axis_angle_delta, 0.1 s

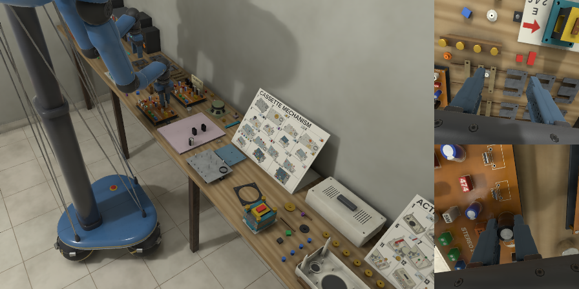R 432 30 41, 0 0 -100, 100 1 0, 23. L 445 369 181, 0 0 -100, 0 100 0, 60. Base. Camera -253 -1360 1068, 46 60 -65, 82 -58 4

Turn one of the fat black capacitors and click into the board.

right position: 0.0 -0.1 -0.9; rotation: -0.26 0.88 -0.41 0.1; gripper: 0.1
left position: 0.1 0.0 0.0; rotation: -0.17 0.99 0.01 0.1
base: 0.0 0.0 0.0
